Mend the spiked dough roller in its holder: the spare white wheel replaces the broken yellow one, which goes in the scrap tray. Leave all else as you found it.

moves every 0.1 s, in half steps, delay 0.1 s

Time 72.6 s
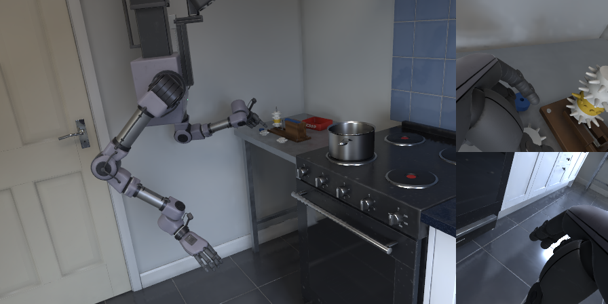C519 R456722564531595510567485427096t515488623i526605624m505606625r484606622l460602603e374615570 L534641756572569509523488403033t515487625i523421626m505456572r489460564l473462558e430635725

L538426525498492504500
L536434523500492502500m500500501r500500501l500500501
L536452519500494502500
L536472515500496502500
L537494511
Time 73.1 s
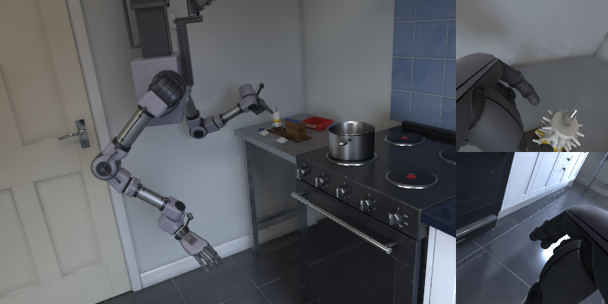C519 R456722564531595510567485427096t515488623i526605624m505606625r484606622l460602603e374615570 L544626762570571512529488405031t515485625i523422626m505457574r489460566l473463560e448632729

L535508509
L520512504
hold
hold
L500500500
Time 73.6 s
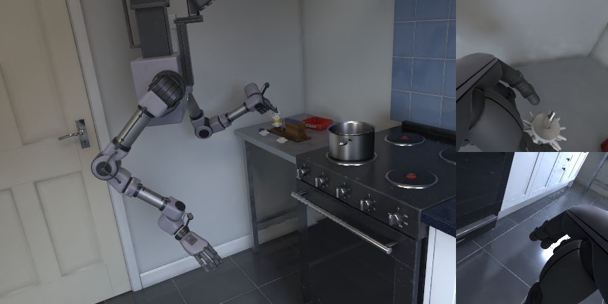C519 R456722564531595510567485427096t515488623i526605624m505606625r484606622l460602603e374615570 L549628763570571512529488405031t515485625i523422626m505457574r489460566l473463560e452633727

L502500502t501498500i500503500
L506506503500512500500t500495500i499506500
L509510507500526500500i499506500
L509514509500532500500t500495500i499507500
L509512507500530500500t500495500i499507500
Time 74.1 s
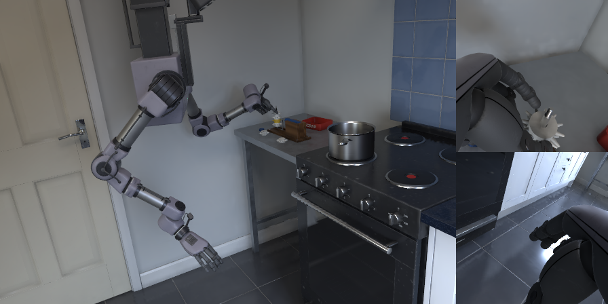C519 R456722564531595510567485427096t515488623i526605624m505606625r484606622l460602603e374615569 L550630764571571503515488402023t515480625i523429626m505457574r489460566l473463560e447630734

L506508503500520500500t500495500i499507500
Lt500495500i499508500
Lt500500499i499508499
L500502498t500496499i499506498
Lt501490498i499510497m500500498r500500498l500499498
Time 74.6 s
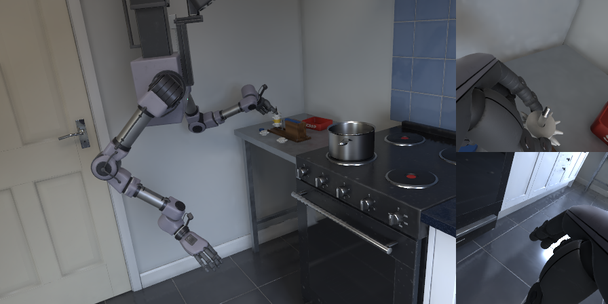C519 R456722565531595510567485427096t515488623i526605624m505606625r484606622l460602603e374615570 L551630764571571496507488401018t515479624i522435626m505457574r489460566l473463560e444628738

Lt502484497i499513495m500500497r500500497l500500497
Li499514495m500500497r500500497
L500500500i499515495m500500497r500500497l500500498
L500490500m500500497r500500497l500500498
L500474500m500500497r500500497l500500498
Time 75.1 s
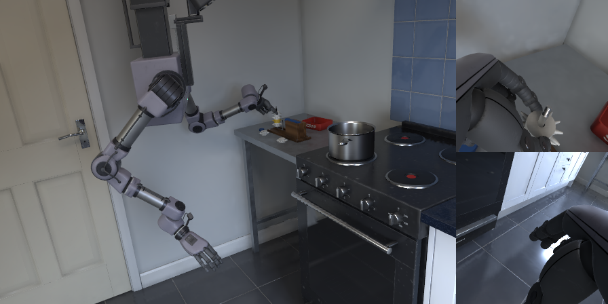C519 R456722564531595510567485427096t515488623i526605624m505606625r484606622l460602603e374615570 L551630764570571496507488401016t514477624i522436626m505456570r489460561l473462556e444627739

L500452500t502490498i499511497m500500497r500499497l500500498
L502438500t502493499i500507498m500500497r500499497l500499498
L502432500m500500497
L500436502m500499499r500499500l500499499
L497452508500496500500
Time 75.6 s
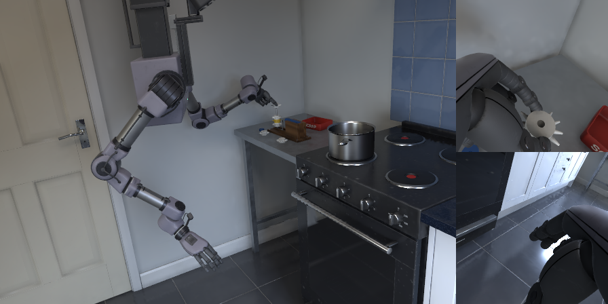C519 R456722564531595510567485427096t515488623i526605624m505606625r484606622l460602603e374615570 L551615764571571496507488401017t515477625i522435626m505456565r488459557l473461553e449622744

L496472516500492500500
L493502529500484500500
L490522541500476500500
L487528551500470500500
L485522560500464500500
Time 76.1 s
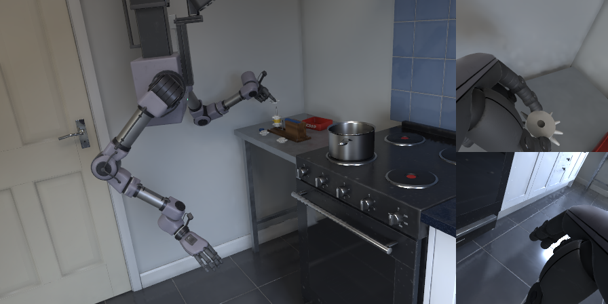C519 R456722564531595510567485427096t515488623i526605624m505606625r484606622l460602603e374615570 L549615773570571508523488403017t515477625i522435626m505455566r488458558l473461553e450621746

L487516559500464500500
L489518553500466500500t501491499i499508498
L491534537500478500500t501492499
L494554521502488500500
L497580508
